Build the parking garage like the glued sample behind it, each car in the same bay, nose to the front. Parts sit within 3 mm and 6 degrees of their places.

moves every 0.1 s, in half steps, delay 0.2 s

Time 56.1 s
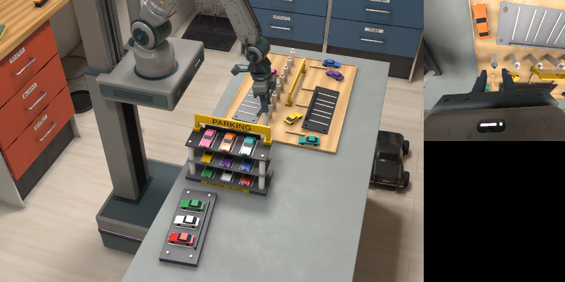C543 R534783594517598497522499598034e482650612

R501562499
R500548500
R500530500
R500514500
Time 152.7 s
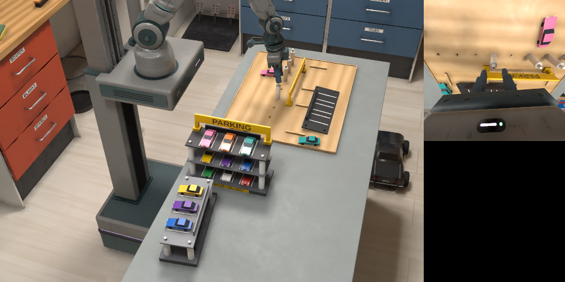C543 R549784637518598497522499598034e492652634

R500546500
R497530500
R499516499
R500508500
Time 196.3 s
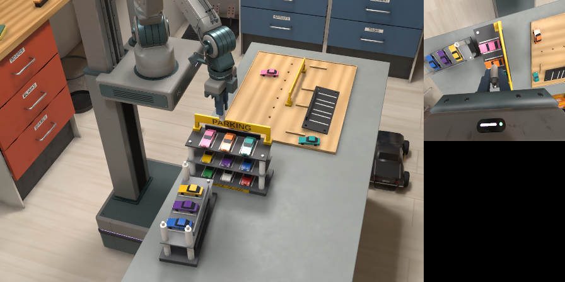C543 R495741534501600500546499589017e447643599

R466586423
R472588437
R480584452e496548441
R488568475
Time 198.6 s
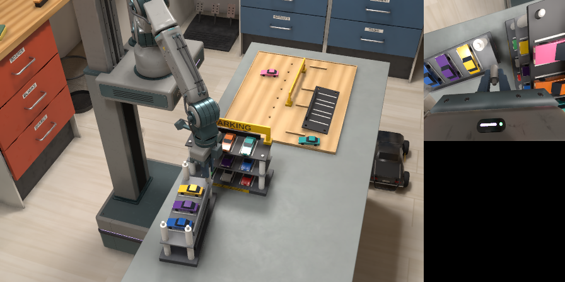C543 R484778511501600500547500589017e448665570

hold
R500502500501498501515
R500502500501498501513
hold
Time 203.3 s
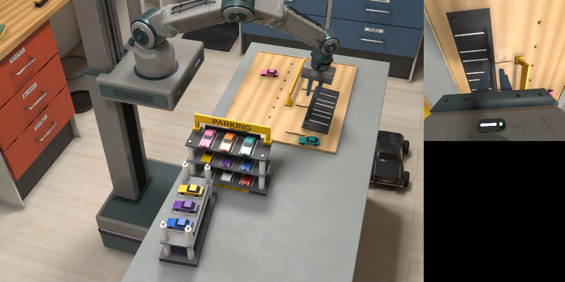C543 R578791620491599505406489534021e510687600

R499542499e511526494
R499534499e508520497
R500520500e507512501
R500510500e504506501
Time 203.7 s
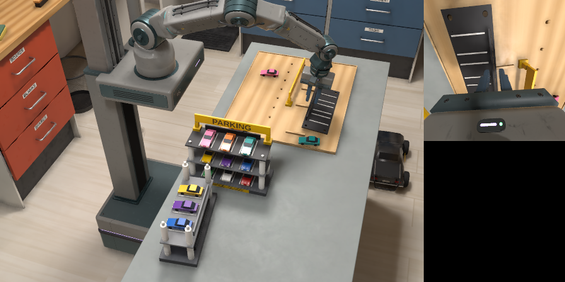C543 R578798619491599505406490533021e512691599

R500504500e503504500
R500502500e499500499
Re500502500
hold
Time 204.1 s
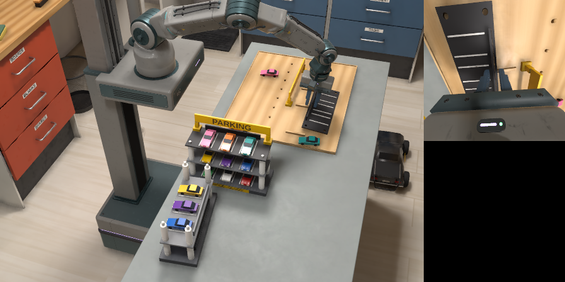C543 R578801619491599505406490533021e513692599

R500498500500500500479
hold
R500500500
hold
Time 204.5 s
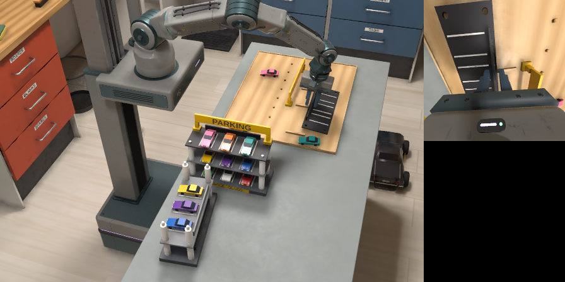C543 R578801619491599505406490533012e513693599

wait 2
R499482499
R497460494499504499500
R487426482499512499500
R474402469500522500500
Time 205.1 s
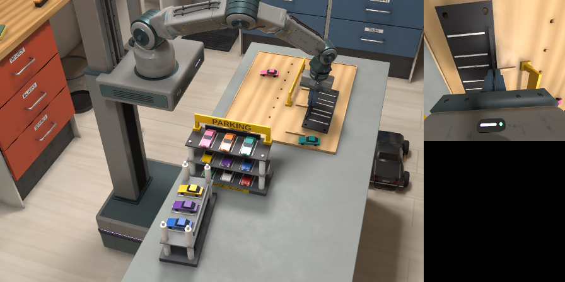C543 R578799619491599505406490533004e513692599

R465392455500528500500
R458394448500534500500
R450398437499540499500e423424481
R442402427499546499500
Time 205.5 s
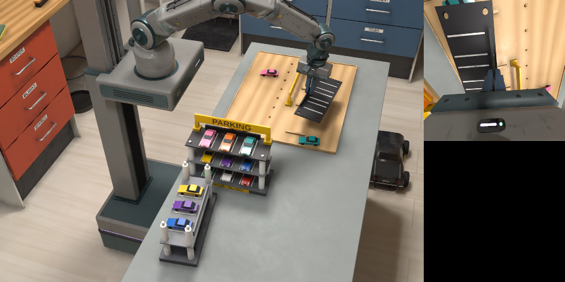C543 R572780612493600505413491548004e504678597

R435410417497552500500
R432418415499554501500
R429426412499556499500
R428432408499558499500
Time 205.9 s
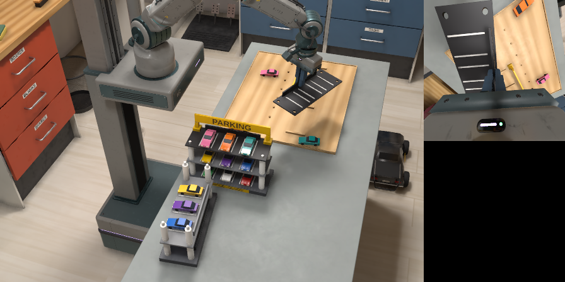C543 R560761597495600506434493575004e487663595

R425440405497560500500
R424446403497562500500
R421456401497564500500
R418462398497566500500
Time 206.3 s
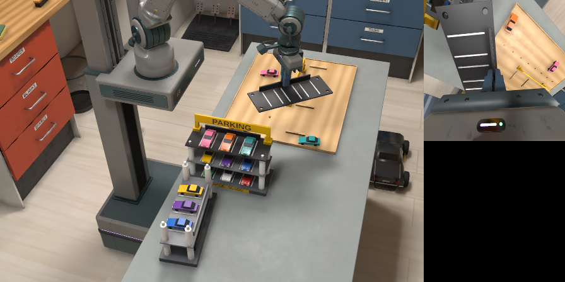C543 R544747578499600506471494595004e471652596

R418470395496566501500
R418476395496566501500e462490493
R416486394496566501500
R415492392496566501500
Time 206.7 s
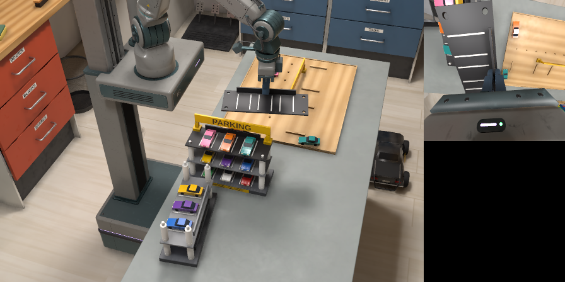C543 R527740557501600504518496598004e460646599

R415500395496566501500
R415504395496566501500
R414510394497568503500
R415514392497566503500
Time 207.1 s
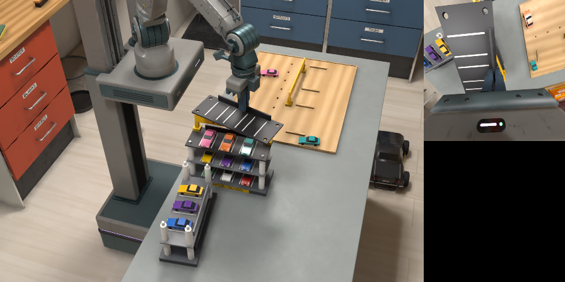C543 R510739535502600501561498579004e454647595

R416518394497566503500
R415520395497566503500
R414524397497566503500e488540444
R417528399497564503500e486546439
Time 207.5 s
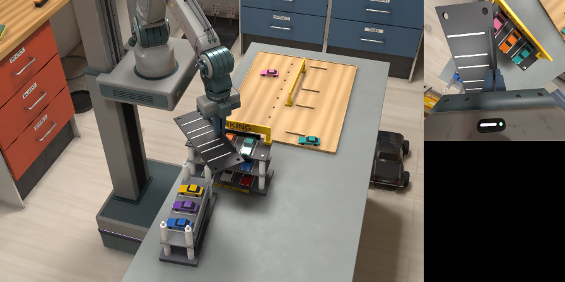C543 R492742513500600500591500541004e452651587

R425534408497560503500
R435542420497552503500
R450552437497540503500
R461558454499530501500
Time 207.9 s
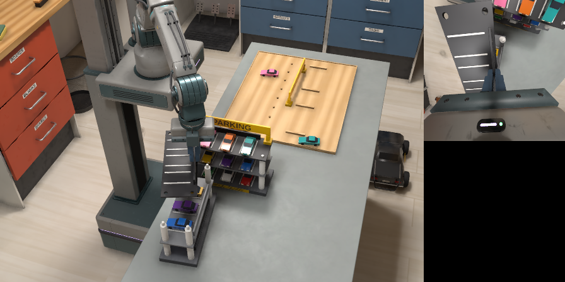C543 R475749493498600499600502497004e450661574

R480554475499516501500
R494546492
R501528501
R500514503500500500500
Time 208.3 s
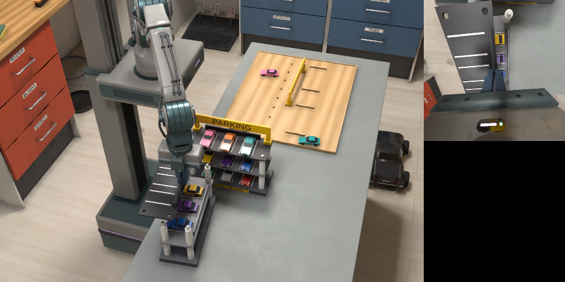C543 R468760484497600499598502479004e450670566

hold
hold
hold
hold
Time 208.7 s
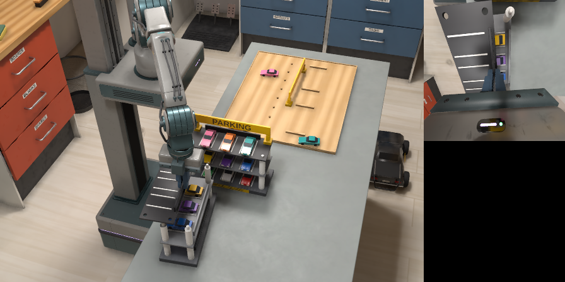C543 R468763485498600499598502479004e450672565

hold
R524500495500500497500
R548500491
R554504491500500497500
R541504492499500496500
R524504495
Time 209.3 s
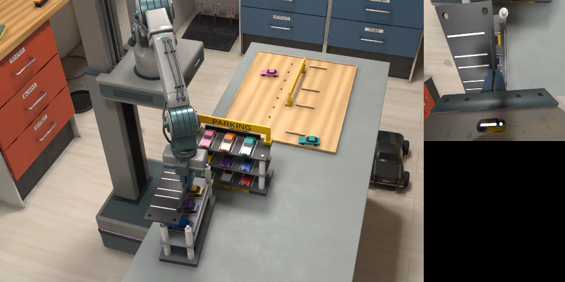C543 R473763484499600499598501479004e452673564

R515506496
R510506498
R503506500
R499506501
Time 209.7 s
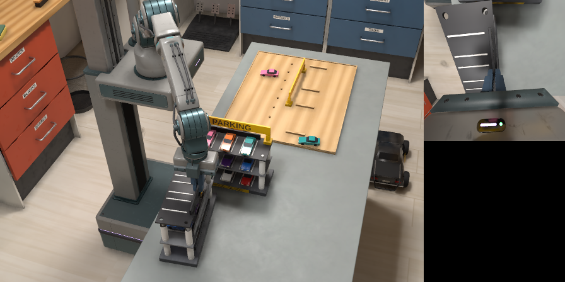C543 R479764482501600499598499479004e455676562

R497510500
R500512500
R500512500
R500512500
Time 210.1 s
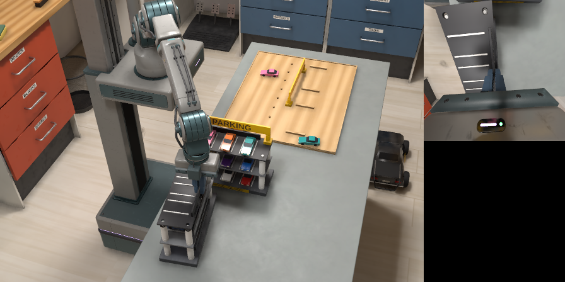C543 R479766482501600499598499479004e455677562

R500510500
R500506500
hold
hold
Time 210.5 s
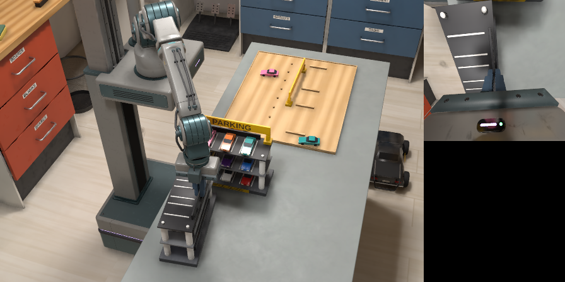C543 R479769482501600499598499479004e455678561

R500500500499500499514
R500500500499500499512
hold
hold
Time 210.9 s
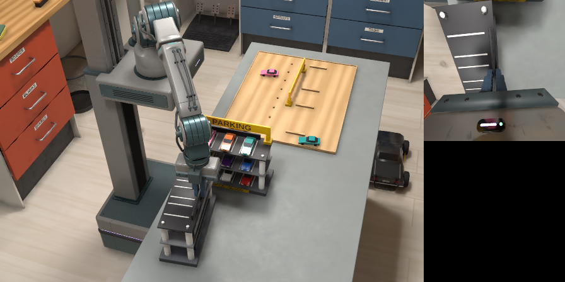C543 R479769482501600499598499479018e455678561

hold
hold
R499482501
R501464504500498500500
R505452521500492500500
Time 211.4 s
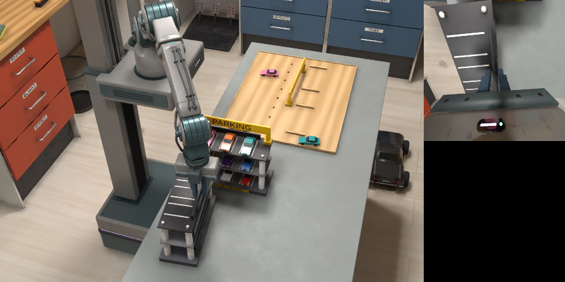C543 R479769482501600498598498479016e455678561

R512450542503482500500
R519448575503470500500
R527450601500458500515
R530452618500452500500e483418578
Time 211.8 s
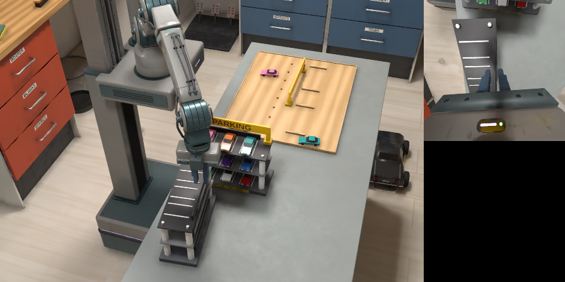C543 R481759488502600499599498487016e454671566

R531454620503452500515e480428578
R530458618503452500500e483436578
R531460620503450500500
R533464624501450501500
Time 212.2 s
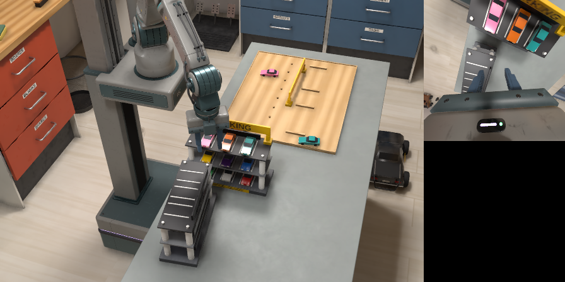C543 R487750512502600500598498521046e451655581

R533472624501450501500
R533490624503450500500
R533506624503450500500
R533526621503450500500
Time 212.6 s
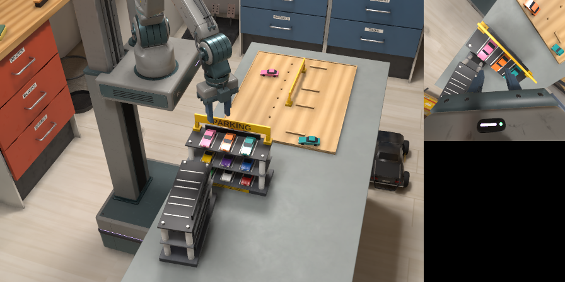C543 R494743537501600500584499554046e449644599

R531544617501452501500
R528564609501456501500
R527576601501458499500
R525586594501462499500
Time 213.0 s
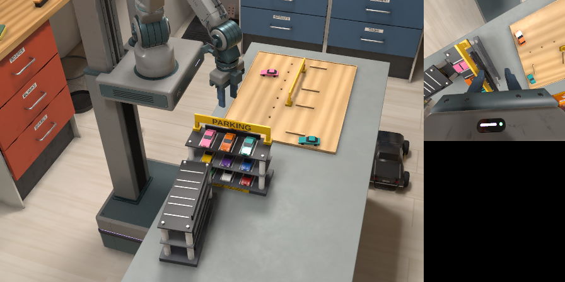C543 R501750562500600501560499580046e449639610

R522594586500464500500e538520467
R521602579501468501500
R518606570503470500500
R516606561501474499500
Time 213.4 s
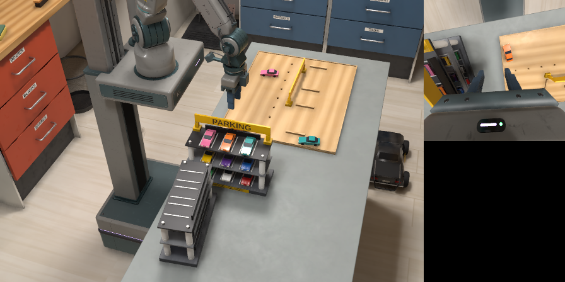C543 R506768581500600501536499593046e455641607

R513600549499480499500
R509578531499488499500
R503552514500494500500
R500528503
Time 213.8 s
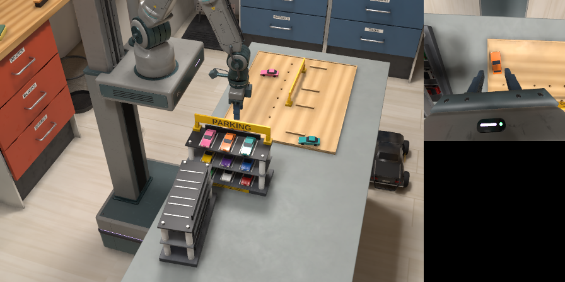C543 R510790593500600502520498598046e471650600

R500514500
hold
hold
hold
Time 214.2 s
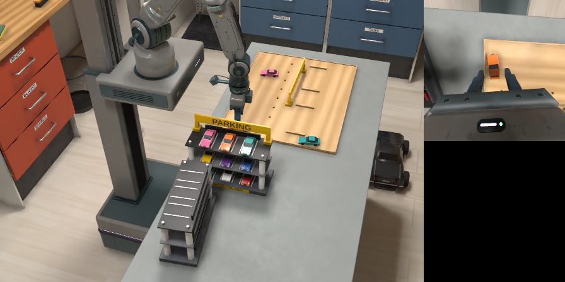C543 R510796594500600502519498598046e479655598

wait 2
R500522500499500499500
R501540499497498497500
R501542499
R500528497
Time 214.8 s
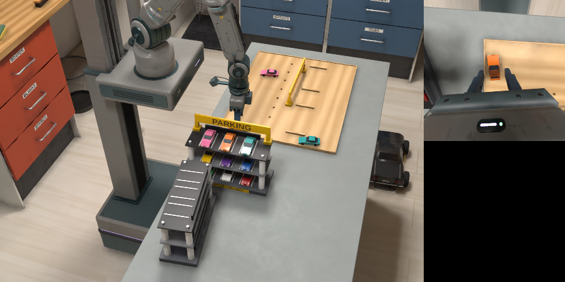C543 R510798594500600501519499598046e480656598

R499516499499500499500
R500508500
hold
hold
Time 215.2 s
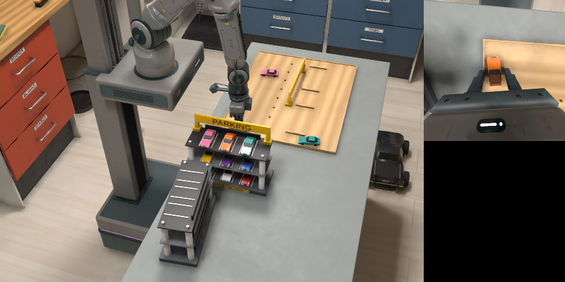C543 R510804594501600500518499598046e487660598

R500500500500500500460
R500500500500500500460
R500500500500500500462
hold
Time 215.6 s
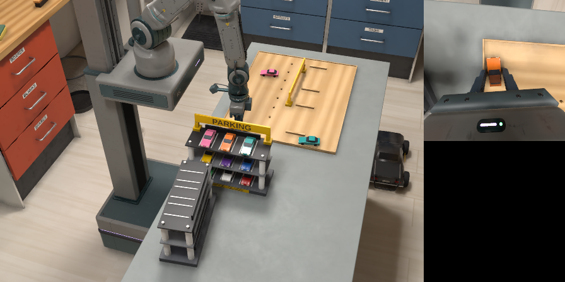C543 R510804594501600500518500598028e487660599

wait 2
R499480499
R499456496
R494422483
R490396470
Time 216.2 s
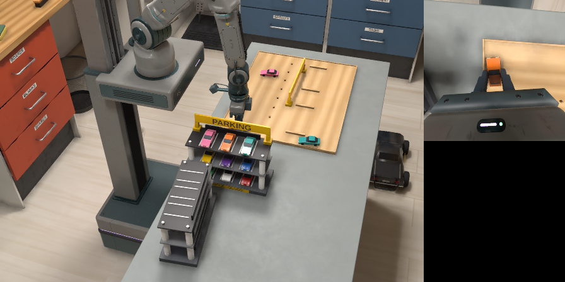C543 R510803594501600500518500598028e486659599

R484380456500502500500
R479378447
R476384438
R472390428501500501500
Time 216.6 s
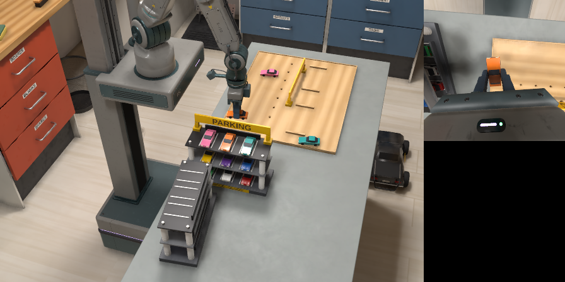C543 R508783588502600500518500598028e466647601

R471398418
R468404410
R465414401500502500500
R460424394
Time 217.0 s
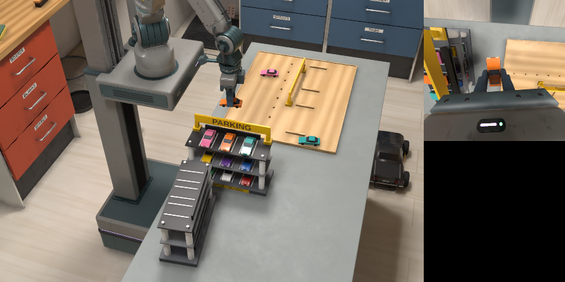C543 R502760574501600500518500598028e449640609

R459440387
R456454382
R454468378
R452482375499502501500e483528428
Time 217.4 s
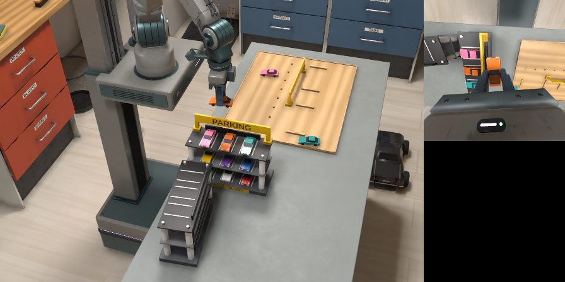C543 R494744553501600500519500598028e444639609

R453500373
R453512373
R453522376
R454530378499502499500
